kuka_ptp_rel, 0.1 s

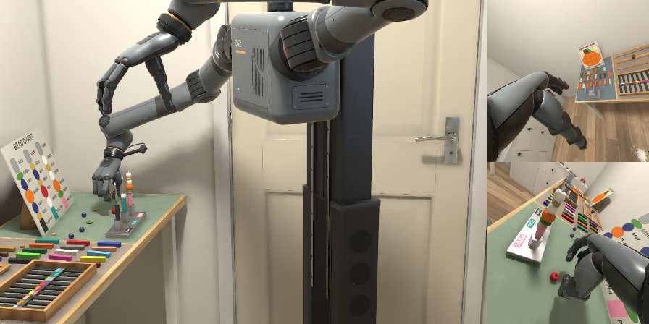R joints -3 61 -4 57 113 -67 -93, 376 -587 46, 2 7 -100, 68 73 6, 15, tips 17 25 108, 26 68 109, 6 44 75, -13 40 67. L joints 81 118 -68 128 -87 57 -143, 465 274 471, 6 -1 -100, -100 0 -6, 96, tips 17 13 122, 29 -106 123, 6 -107 125, -18 -107 121. Torso joints 802. Base. Camera 723 1416 639, -36 -90 -23, -93 38 -2

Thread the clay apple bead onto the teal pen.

R: PTP_REL {A1 0.06, A2 -0.10, A3 0.01, A4 -0.26, A5 -0.04, A6 -0.09, A7 -0.19}
R: GRIP(14.7)
L: PTP_REL {A1 -0.01, A2 -0.17, A3 0.02, A4 -0.09, A5 -0.08, A6 0.07, A7 0.08}
